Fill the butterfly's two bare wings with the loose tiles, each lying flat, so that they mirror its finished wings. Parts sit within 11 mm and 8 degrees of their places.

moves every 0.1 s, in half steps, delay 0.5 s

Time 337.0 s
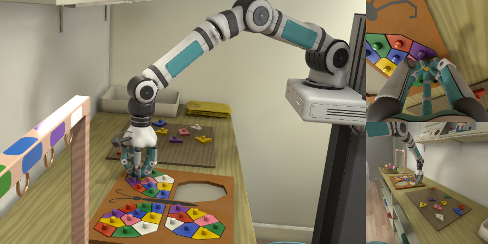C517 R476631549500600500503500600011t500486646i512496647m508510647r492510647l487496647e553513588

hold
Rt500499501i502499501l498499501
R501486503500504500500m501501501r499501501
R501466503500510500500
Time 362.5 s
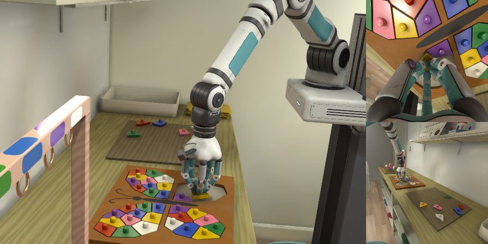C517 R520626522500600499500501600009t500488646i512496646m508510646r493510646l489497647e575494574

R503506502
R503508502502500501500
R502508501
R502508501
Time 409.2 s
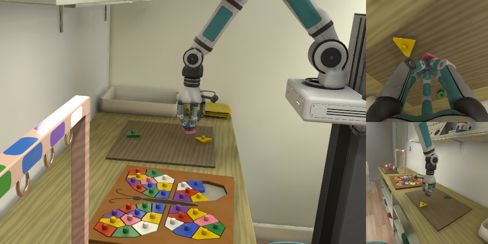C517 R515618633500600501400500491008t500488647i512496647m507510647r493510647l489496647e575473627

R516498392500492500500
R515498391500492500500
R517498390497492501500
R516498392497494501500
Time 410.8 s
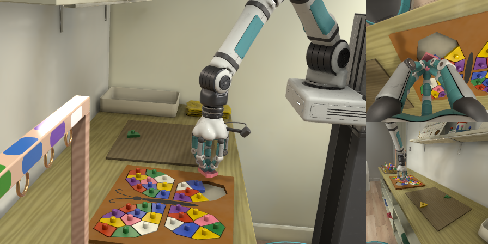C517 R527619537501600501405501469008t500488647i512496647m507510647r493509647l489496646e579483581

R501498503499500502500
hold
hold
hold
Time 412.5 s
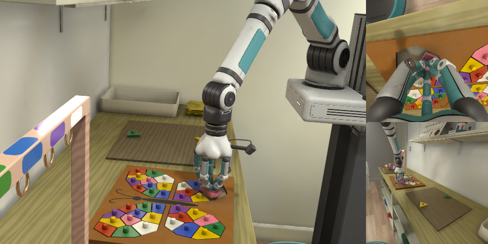C517 R528627528501600500407501463008t500488647i512496647m507510647r493509647l489496646e578489576

R500504500
R500502500
R502500501
hold
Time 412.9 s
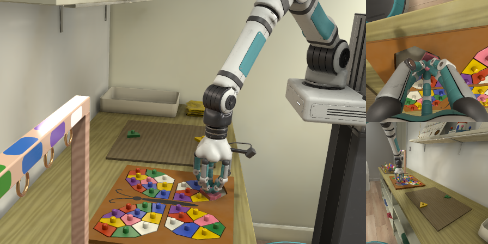C517 R528629528500600500407500463008t500488647i512496647m507510647r493509647l489496646e577490575

hold
R502498501t500510494i486504491m493489492r508487490l513504491
Rt500503498i495501497m497496497r503495497l505501497
Rt500499500i501500500m500501500r500501500l499500500
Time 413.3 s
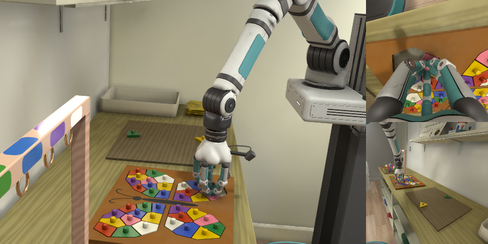C517 R528631527500600500407500463008t500488647i512496647m507510647r493509647l489496646e577491574

hold
Rt500499500m501500500r500501500
Ri501500500m501500500r499500500l499500500
Rt500497499i503499499m502502499r498502499l497499499
Rt500494499i506498499m503505499r496505499l494498499
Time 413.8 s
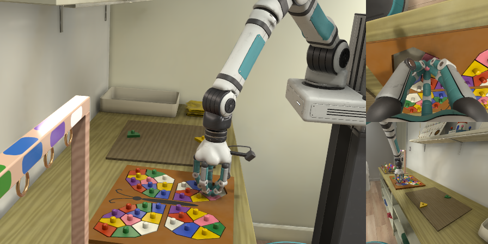C517 R528631527500600500407500463010t500487647i513496647m508511647r492510647l488496647e577491574

Rt500495500i505498500m502504500l496498500
Rt500498500i503499500r498503500
R502494501
R502476501500498500500
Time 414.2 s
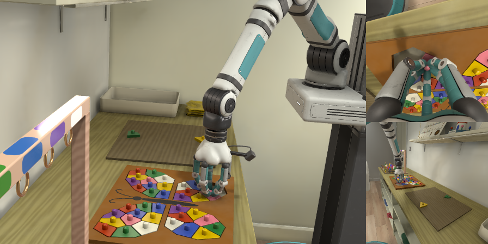C517 R528631527500600500407500463013t500485647i514496647m509511647r492511647l486496647e577491574

R501458510500496500500
R502454545500494500500
R502462584500492500500
R504476606500494500500i499500500
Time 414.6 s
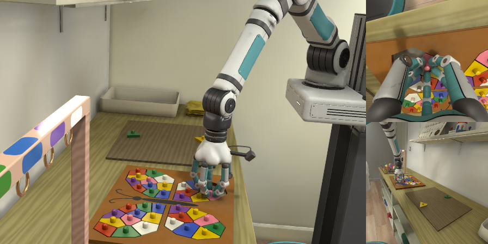C517 R528631527500600500407500463023t500481646i519494647m511515647r489516646l482494646e577491574

R502490612500494500500
R502496612500494500500
R502498612500494500500
R504498613500494500500
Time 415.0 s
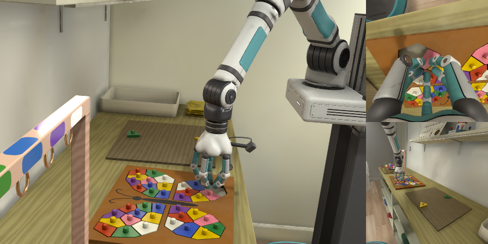C517 R528623533500600501408500460023t500481646i519494646m511515647r489516646l482494647e579483581

R504498613501494498500
R502498612503494499500
R502498612502494501500
R502498612500492500500
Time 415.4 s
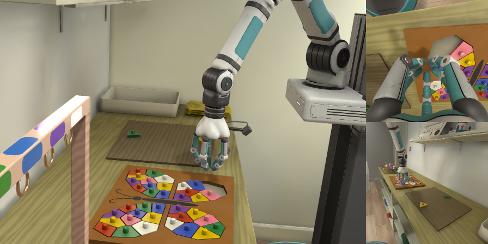C517 R528621557500600500410500456023t500481646i518494646m511515647r489516646l482494647e579476593

R501498614500492500500
R501500614502494501500
R502498612502494501500
R502498612502494501500
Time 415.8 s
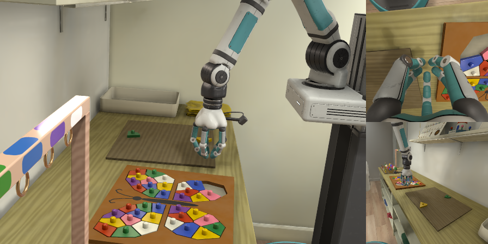C517 R529621581500600500412500452023t500481646i518494646m511515647r489516646l482494647e579472605

R504498613503494499500
R502498612503494499500
R501500611500494500500
R502504605500494500500
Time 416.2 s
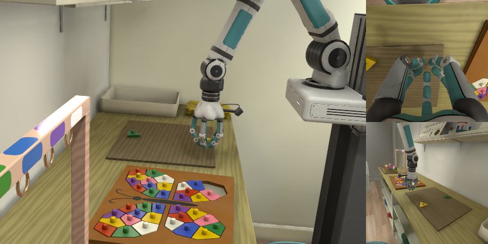C517 R529621606500600499415500447023t500481646i518494646m511515647r489516646l482494647e579470617

R502508593502494501500
R501516563502494501500
R501520535503494499500
R501512514
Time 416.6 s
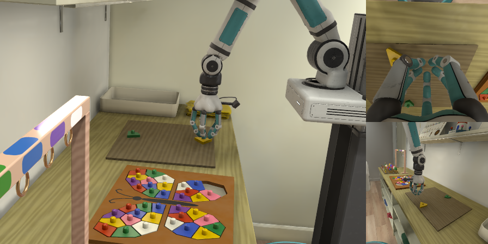C517 R529621633500600499418500443023t500481646i518494646m511515647r489516646l482494647e579470629

hold
hold
hold
hold
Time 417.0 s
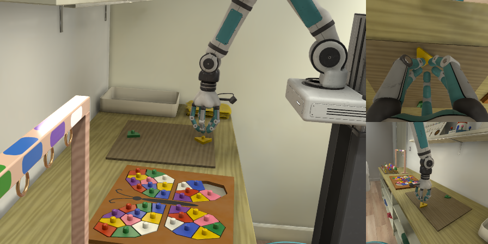C517 R529624647500600499420499439023t500481646i518494646m511515647r489516646l482494647e577472636

R502500501
hold
R501502498
hold
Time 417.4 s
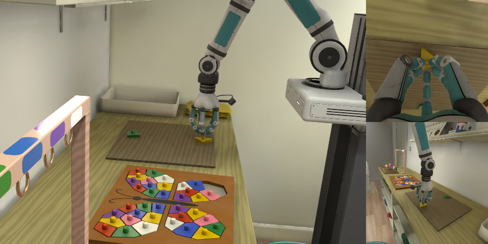C517 R529625648500600500421500439023t500481646i518494646m511515647r489516646l482494647e576473637

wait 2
R503514502499500502500t500503500i497501500m498497500r502497500l503501500
R503528502t500504500i496502500m497496500r503496500l505502500
R501526503t500504500i496502500m497495500
R499512502t500504500i495502500m496495500r503496500l505502500
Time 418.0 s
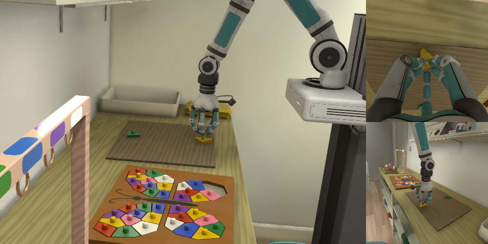C517 R529626647500600500421501439023t500481646i518494646m511515647r489516646l482494647e576473636

R502504501t500504500i495501500m496495499r503496500l505502500
Ri499500500m499499499r503496500l505502500
Rt500501499i498501498m498497498r501498498l503501498
Rt500506496i491503494m494491494r505493494l509503494
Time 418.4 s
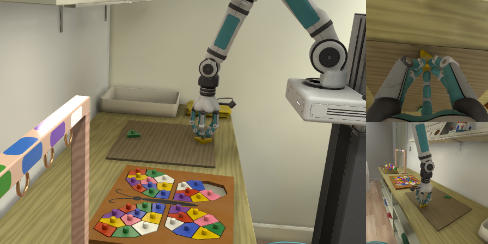C517 R529629647500600500421500439017t500484646i515495647m509513647r490513647l485495647e573476637

Rt500510494i484505490m489485490r509488490l515505490
R503496499t500513493i481506488m487483487r511485489l519506488
R503478499500504500500i482506489
R503456495500508500500
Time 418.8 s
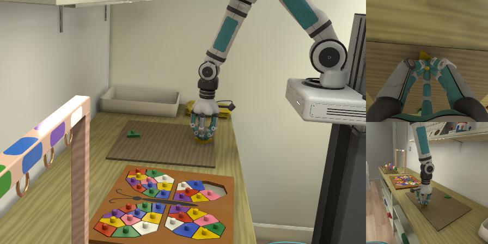C517 R529630648500600500421500439011t500486647i513496647m508511648r492511648l488496648e572476638

R503444467500510500500m489484488l518506488
R502444432500510500500
R502462404500508500500
R502482393498508499500
